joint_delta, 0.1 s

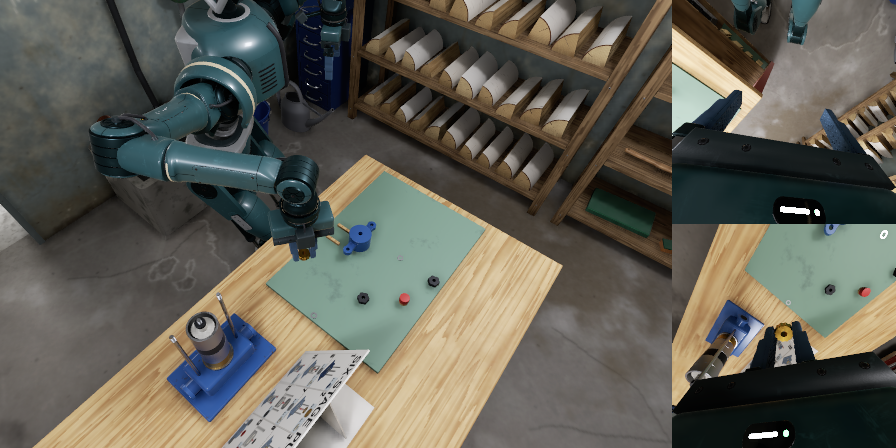R joints 24 114 -24 101 -68 87 -113, 322 -529 246, 1 0 -100, 92 40 1, 23. L joints 110 36 -78 130 -62 97 -82, 272 98 273, 0 0 -100, 0 100 0, 110. Torso joints 388. Base. Camera 443 -972 937, -8 60 -79, 99 16 2

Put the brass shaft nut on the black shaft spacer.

R587549414453523534360477 L500500499500499500500500 B500500500
